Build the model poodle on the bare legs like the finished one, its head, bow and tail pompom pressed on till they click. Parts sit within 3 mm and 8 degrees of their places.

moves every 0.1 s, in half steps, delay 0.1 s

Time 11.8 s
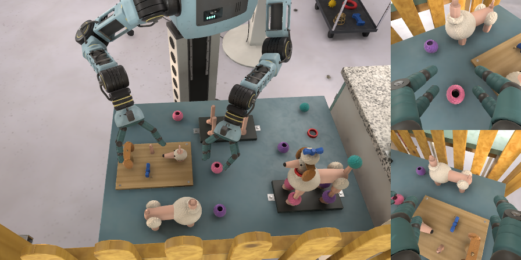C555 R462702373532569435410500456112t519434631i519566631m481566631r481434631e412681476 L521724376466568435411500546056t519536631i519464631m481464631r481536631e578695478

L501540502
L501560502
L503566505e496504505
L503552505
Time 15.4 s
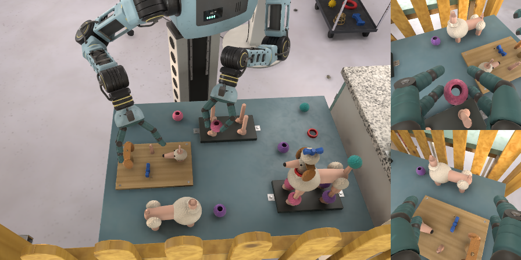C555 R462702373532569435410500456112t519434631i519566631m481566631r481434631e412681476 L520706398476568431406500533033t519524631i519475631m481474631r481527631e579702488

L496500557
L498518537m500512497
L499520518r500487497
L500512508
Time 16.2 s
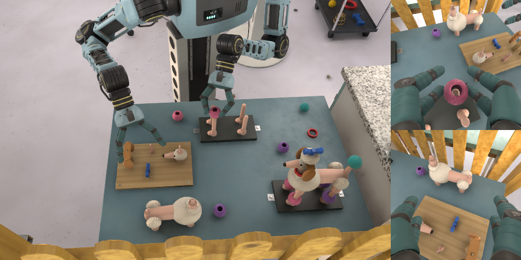C555 R462702373532569435410500456112t519434631i519566631m481566631r481434631e412681476 L519705412479568430404500528033t519524631i519475631m481474631r481526631e579705495

hold
L501500502
L501506502m500514496r500484496
L502514501502500501500
L502520501
L502524501m500515496r500484496
L502530501502500501500r500483496
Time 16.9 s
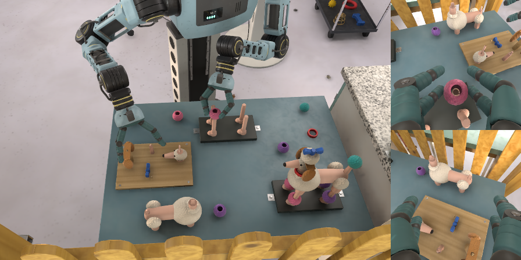C555 R462702373532569435410500456112t519434631i519566631m481566631r481434631e412681476 L519707411479568430404500528033t519524631i519475631m481474631r481526631e580705496

L500534500507500498500
L500534500514500496500
L501532498523500494500m500516496r500482495e488492476
L501530496527500491500
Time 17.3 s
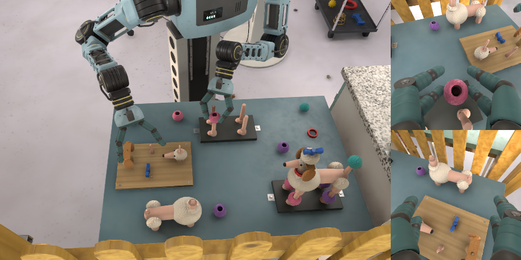C555 R462702373532569435410500456112t519434631i519566631m481566631r481434631e412681476 L519712411480571433404499528033t519524631i519475631m481474631r481526632e579706497

L499530496530500490500
L499530496532500490500r500481494
L499530498532500490500m500517495
L499530498532500490500e481478457
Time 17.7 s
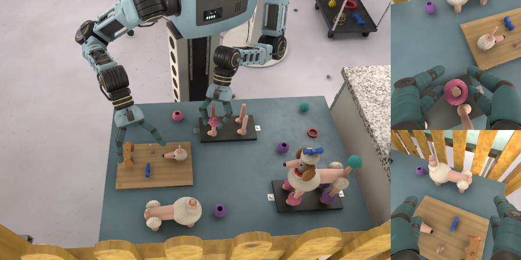C555 R462702373531569435410500456112t519434631i519566631m481566631r481434631e412681476 L519718410484582445404500528033t519524631i519475631m481474631r481526632e576704491

L499532498532502490500r500481494e493472450
L501532498529500492500e502470449
L501534498527500493500m500518495r500480494e505472454
L502536501518500495500e504482470
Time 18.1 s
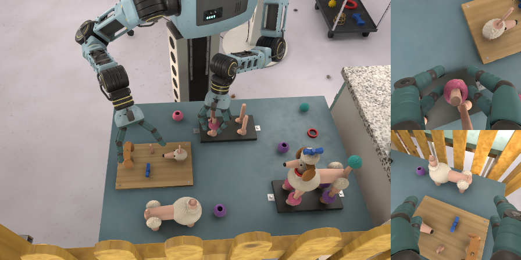C555 R462702373531569435410500456112t519434631i519566631m481566631r481434631e412681476 L518724410488591461404500528033t519524631i519475631m481474631r481526631e574700484

L502538501t500506500i500494500m500512496r500486495
L501526502504500499500t500513500i500488500m500504498r500494497
Lm500502498r500496497
Li500492500m500500498r500498498
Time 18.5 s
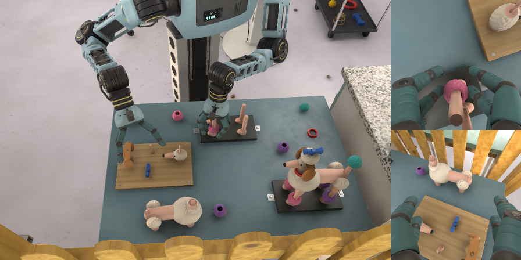C555 R462702373532569435410500456112t519434631i519566631m481566631r481434631e412681476 L518730409491595469404500528042t519530631i519471631m481474631r481526631e574698480

L501502502m500499499r500500499
Lm500497499r500501499
Lm500496500r500503500
Lm500494501r500505501
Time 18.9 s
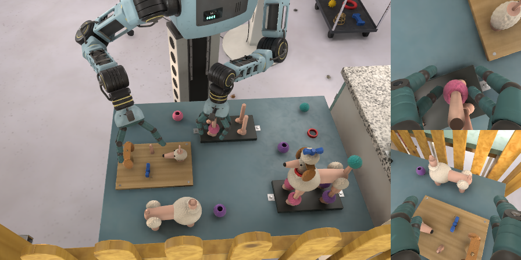C555 R462702373532569435410500456112t519434631i519566631m481566631r481434631e412681476 L518730410491595469404499528057t519537631i519464631m481471630r481528629e574698480

L501498502m500493501r500507501
Lr500507501
Lm500496501
hold
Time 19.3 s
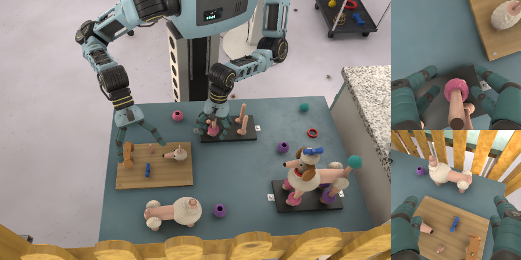C555 R462702373532569435410500456112t519434631i519566631m481566631r481434631e412681476 L519730410491595469404500528057t519537631i519463631m481465631r481534630e574698480

hold
R526504489500502500500t500512500i500488500m500488500r500512500 L501480502496500501500r500501501
R553510475500504500500 L501462502491500502500
R588512461502512501500t500511500i500489500m500489500r500511500 L501446502482500505500
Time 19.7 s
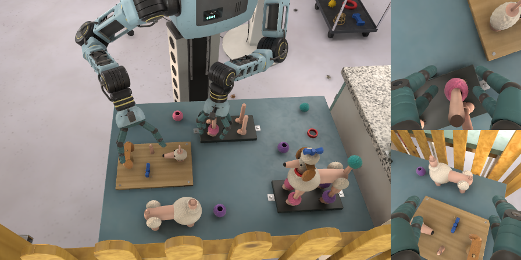C555 R463702373531569435410500456111t519437632i519564631m481564631r481436631e412681475 L519730410491595469404500528057t519537631i519463631m481463631r481536631e575698480

R609510452502520501500t500510499i500490499m500490499r500510499 L501442502473500509500
R623504448502528501500t500511500i500489500m500489500r500511500 L502436507464500511500
R627500449500532500500t500511500i500489500m500489500r500511500 L502434507457500513500
R627496449500536500500t500511500i500489500m500488500r500512500 L506434508455500512500e541512530
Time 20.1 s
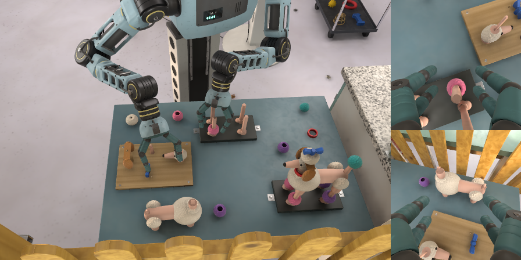C555 R481705364523571433405500467078t519454631i519548631m481548631r481452631e415684456 L519719410486587453404500528057t519537631i519463631m481463631r481537631e578699483

R629496447500536500500t500505500i500496500m500496500r500504500 L512438510457500513500e543510531
R632500446500536500500t500504500i500496500m500496500r500504500 L521444512466500509500e542506527
R632508444500534500500t500501500i500499500m500499500r500501500 L534446514477498508500
R627522442501534498500t500510499i500485499m500485499r500515499 L555442518486498504500
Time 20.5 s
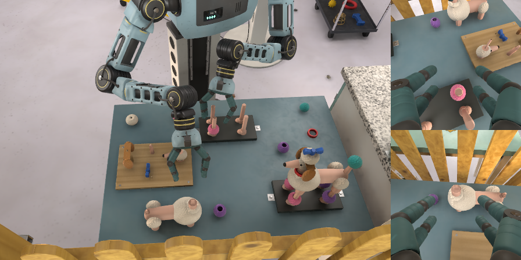C555 R501706354508571430401500489063t519462631i519541631m481541631r481459631e434691435 L521709410481574435404500528057t519537631i519463631m481463631r481537631e585701488

R617540440502532501500t500501500i500497500m500497500r500503500 L576436524493496502500
R594560441502528501500t500510499i500484498m500484498r500516498 L596434527498492501500e555492518
R571576447500524500500t500496500i500504500m500504500r500496500 L608434529499490502500e559490519
R543578458498516499500i500504500 L617436519500488500500e562486517
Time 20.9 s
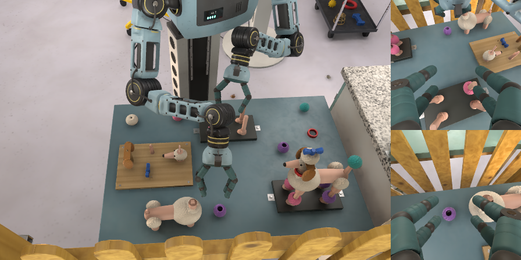C555 R517712344496572431400500506050t519467631i519533631m481533631r481467631e460694425 L531700413481571432403499526058t519537631i519463631m481463631r481537631e592701491

R521570469 L621438507500488500500e558482514
R509548482501504498500 L625442498498488499500e558478514
L628446495501490498500
L632450498499490498500
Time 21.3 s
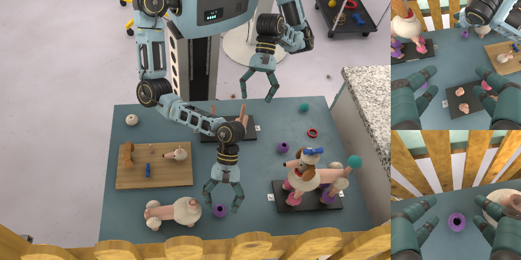C555 R522724338491572431401500513057t519463631i519536631m481536631r481464631e469694424 L554688415485570430402498519058t519537631i519463631m481463631r481537631e602698495

L632452504499490498500
R499500502 L632456510499488498500
L631458514499488498500
L629458516499490498500
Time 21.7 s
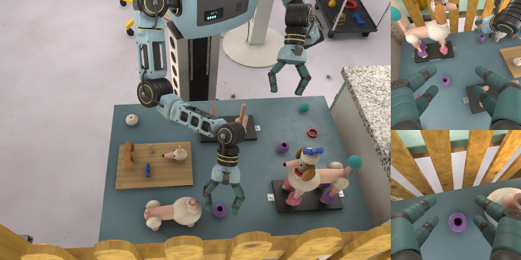C555 R523725337491572432401500514057t519463631i519536631m481537631r481463631e469694424 L576680415490570429401499513058t519537631i519463631m481463631r481537631e611695499

L625456521499490498500
R499498502 L609456527e541474532
L589456531501494498500e535474529
L566458531e528478520
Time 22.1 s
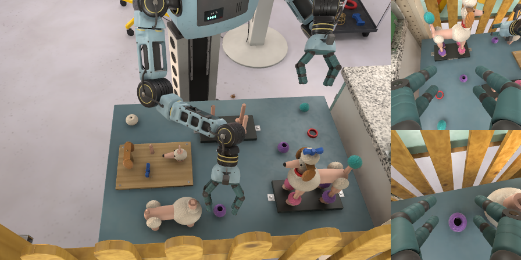C555 R523725337491572432401500513057t519463631i519536631m481537631r481463631e469694424 L596673419494569428400500509058t519537631i519463631m481463631r481537631e619691505

L550460529e521482512
L531472521
L515484513500498500500
hold
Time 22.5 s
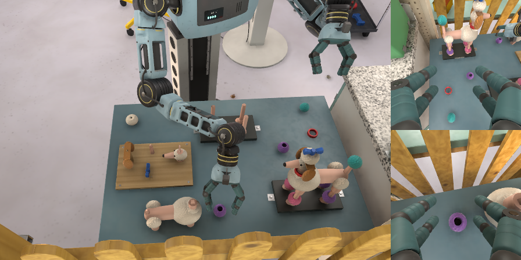C555 R523725338491572432401500513057t519463631i519536631m481537631r481463631e469694424 L604668423494570428400500508058t519537631i519463631m481463631r481537631e623688508

hold
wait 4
L496500499
hold
L498500501
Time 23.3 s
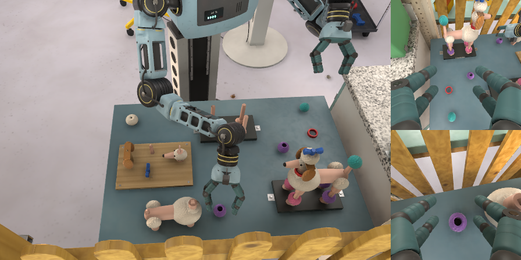C555 R523725338491572432401500513057t519463631i519536631m481537631r481463631e469694424 L604667423495570428400500507058t519537631i519463631m481463631r481537631e623688508

hold
R498498501
hold
R498504501
R496526501498500501500
R492552500
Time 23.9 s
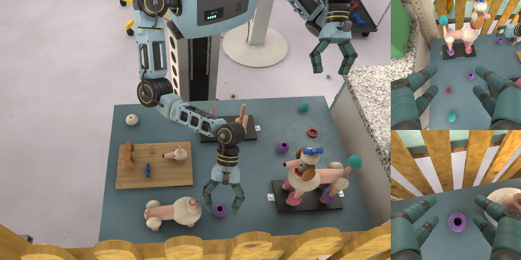C555 R523725337491572432401500513057t519463631i519536631m481537631r481463631e469694424 L604667423495570428400500507058t519537631i519463631m481463631r481537631e623688508

R491564502
R495562503
R497542503500498500500
hold
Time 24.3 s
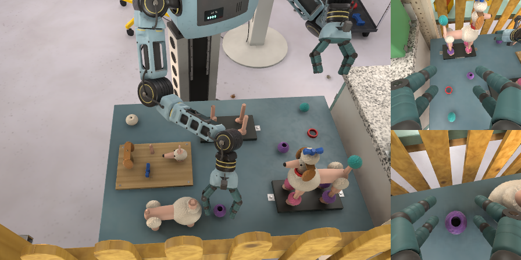C555 R522734337490572431401500514057t519463631i519537631m481537631r481463631e469696426 L604667423495570428400500507058t519537631i519463631m481463631r481537631e623688508

hold
Rt500506500i500494500m500494500r500506500
Rt500512500i500488500m500488500r500512500
Rt500506500i500495500m500495500r500505500
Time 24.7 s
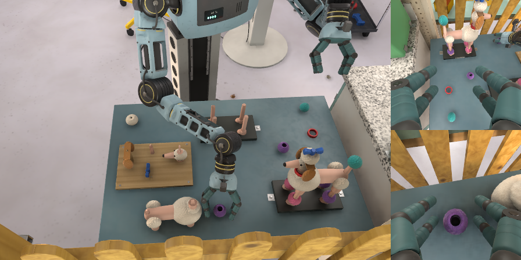C555 R522737337491572431401500513056t519464631i519536631m481536631r481464631e469696426 L604667423495570428400500507058t519537631i519463631m481463631r481537631e623688508

Rt500512498i500481496m500481496r500519496
Rt500504500i500495500m500495500r500505500
Rt500515496i500477493m500476493r500524493
Rt500526488i500463479m500457477r500543477
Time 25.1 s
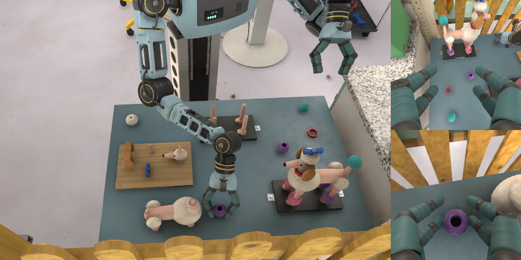C555 R522737337491572431401500513029t519476630i519521630m481527631r481473631e469696426 L604667423495570428400500507058t519537631i519463631m481463631r481537631e623688508

Rt500497501i500505501m500498500r500502500
hold
hold
Rm500497500r500503500
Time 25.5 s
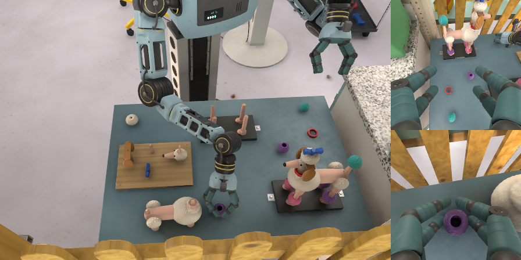C555 R522737337491572431401500513015t519482629i519513628m481527631r481473631e469696426 L604667423495570428400500507058t519537631i519463631m481463631r481537631e623688508

hold
Rm500496499r500504499
Rm500495499r500505499
hold
R499486504m500494499r500505499
R502460507r500506499e492494491
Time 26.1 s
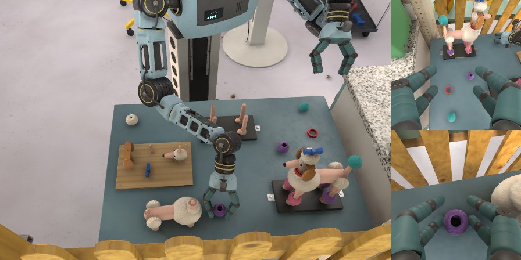C555 R522737337491572431401500513032t519476631i519524631m481527632r481473632e469696426 L604667423495570428400500507058t519537631i519463631m481463631r481537631e623688508

R505432520500496500500
R511412541500492500500m500493498r500507498
R519408564500486500500
R527412582500480500500
